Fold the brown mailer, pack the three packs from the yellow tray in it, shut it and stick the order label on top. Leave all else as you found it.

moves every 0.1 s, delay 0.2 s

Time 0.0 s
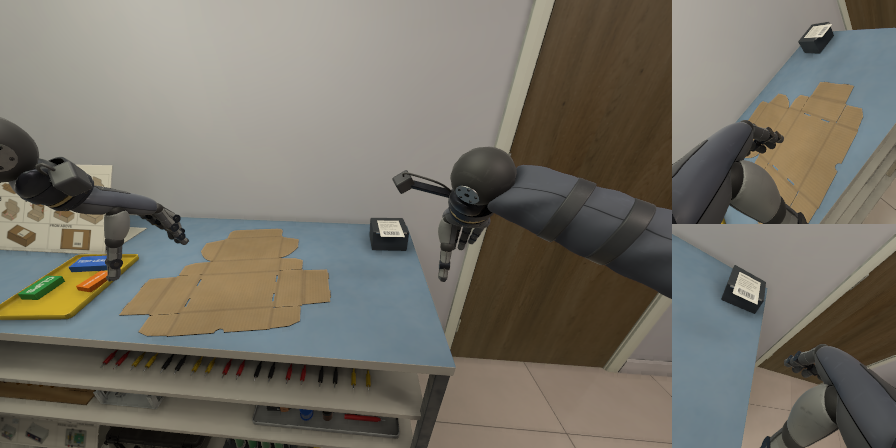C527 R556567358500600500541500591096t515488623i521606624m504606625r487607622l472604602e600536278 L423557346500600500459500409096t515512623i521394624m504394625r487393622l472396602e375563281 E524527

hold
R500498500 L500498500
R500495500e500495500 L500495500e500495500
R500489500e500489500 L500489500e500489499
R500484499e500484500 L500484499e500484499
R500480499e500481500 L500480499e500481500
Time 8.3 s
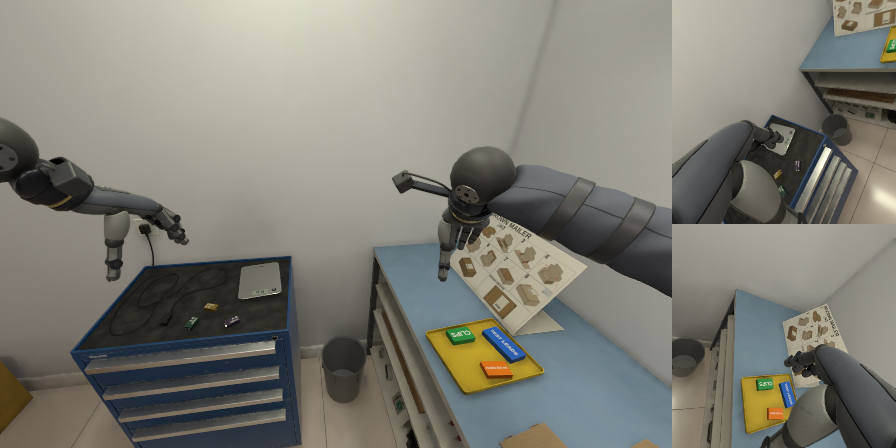C527 R556567359500600500541500591096t515488623i521606624m504606625r487607622l472604602e601536279 L423557346500600500459500409096t515512623i521394624m504394625r487393622l472396602e375564281 E524527

L503500502 B500500453
B500500446
B500500440
R501500499 B500500434
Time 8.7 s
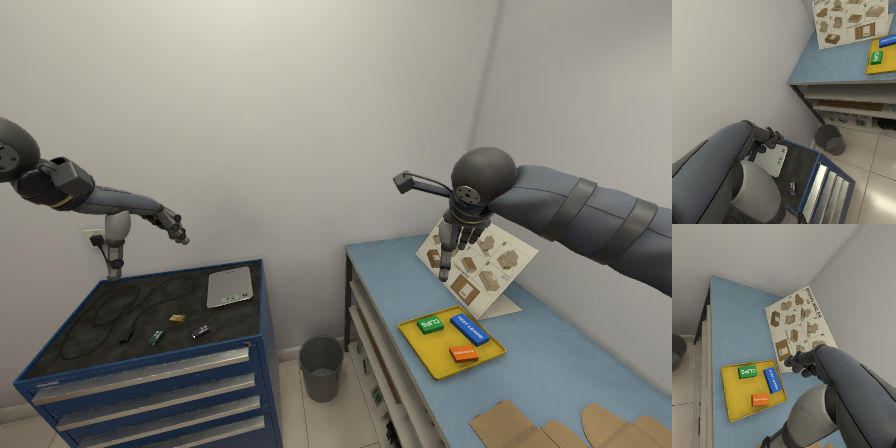C527 R557568358500600500541500591096t515488623i521606624m504606625r487607622l472604602e599536279 L423557346500600500459500409096t515512623i521394624m504394625r487393622l472396602e373563278 E524527

B500500429
R502500500 B500500425
B500500421
L501499499 B500500419
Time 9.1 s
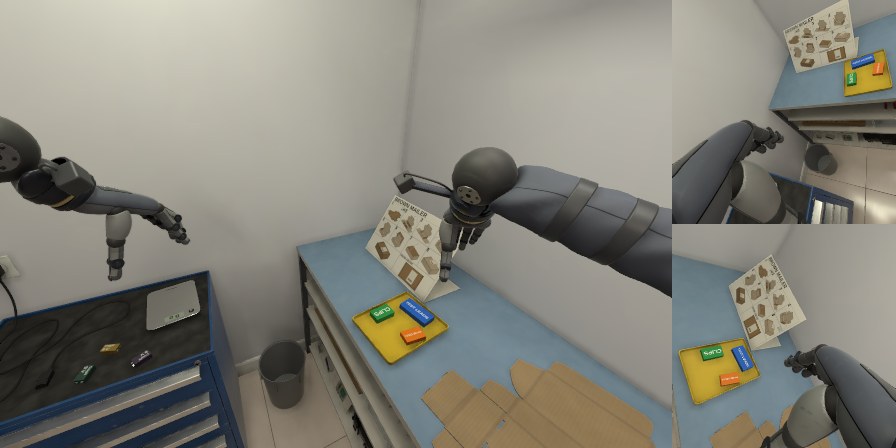C527 R557567358500600500541500591096t515488623i521606624m504606625r487607622l472604602e599536280 L423557346500600500459500409096t515512623i521394624m504394625r487393622l472396602e373563278 E524527

B500500417
B500500417
B500500417
B500500419
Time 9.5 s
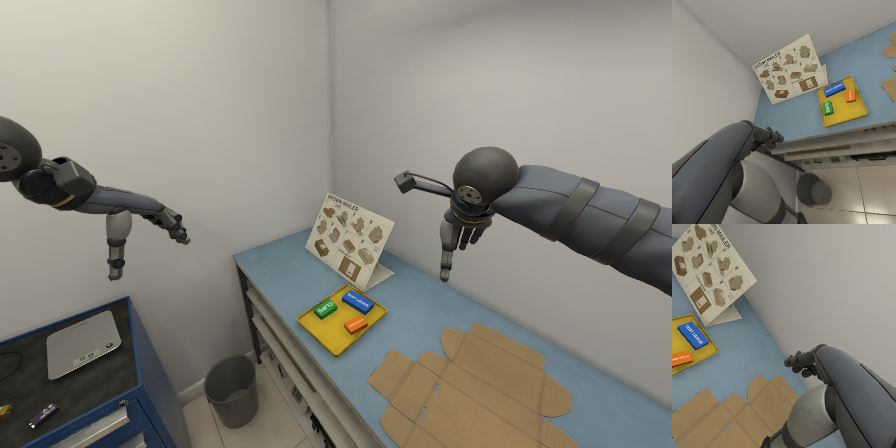C527 R557567358500600500541500591096t515488623i521606624m504606625r487607622l472604602e599536280 L423557346500600500459500409096t515512623i521394624m504394625r487393622l472396602e373563277 E524527

R500500499 B500500421
B500500424
B500500429
B500500434
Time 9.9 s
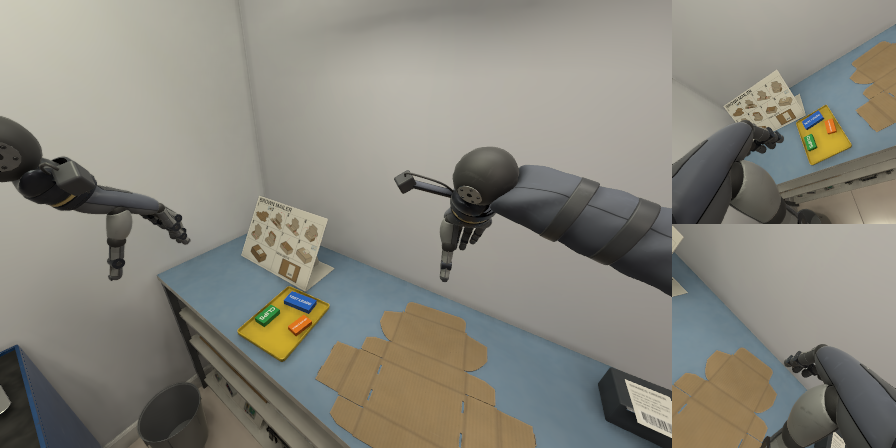C527 R557567358500600500541500591096t515488623i521606624m504606625r487607622l472604602e599536280 L423557346500600500459500409096t515512623i521394624m504394625r487393622l472396602e373563278 E524527

L499500499 B500500440
R499500500 B500500446
B500500454
R499499500 B500500462
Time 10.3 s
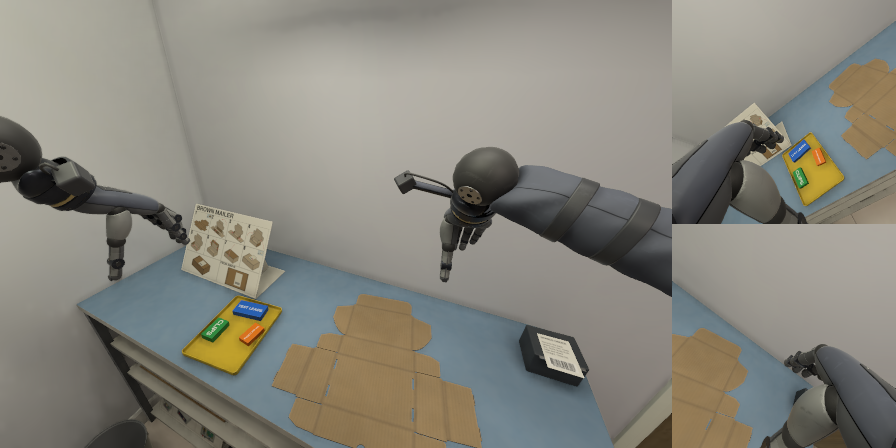C527 R557567358500600500541500591096t515488623i521606624m504606625r487607622l472604602e600536279 L423557346500600500459500409096t515512623i521394624m504394625r487393622l472396602e373563279 E524527

L499500499 B500500470
R498499500 B500500478
B500500487
R498500500 L498500499
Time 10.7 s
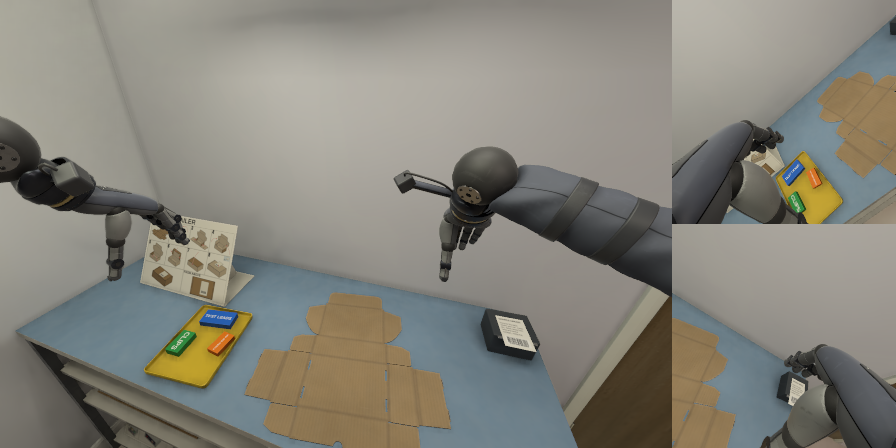C527 R557567358500600500541500591096t515488623i521606624m504606625r487607622l472604602e600536278 L423557346500600500459500409096t515512623i521394624m504394625r487393622l472396602e374563280 E524527

hold
hold
hold
L501499500
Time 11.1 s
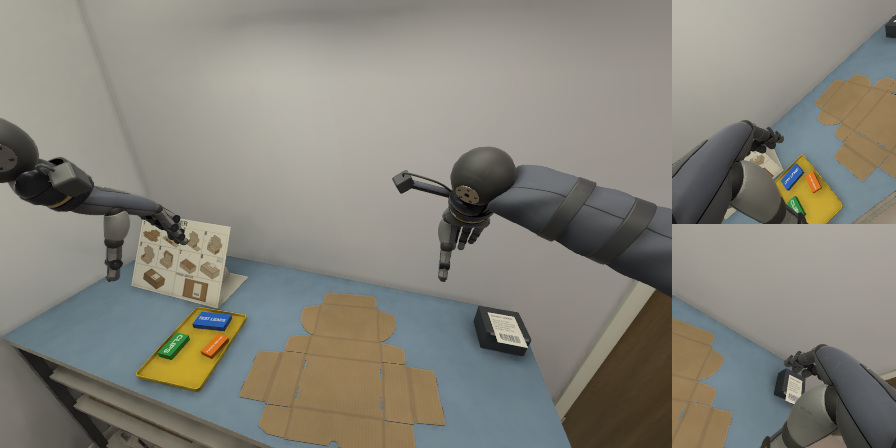C527 R556567358500600500541500591096t515488623i521606624m504606625r487607622l472604602e600536277 L423557346500600500459500409096t515512623i521394624m504394625r487393622l472396602e375564281 E524527

hold
hold
hold
E500504
E501524
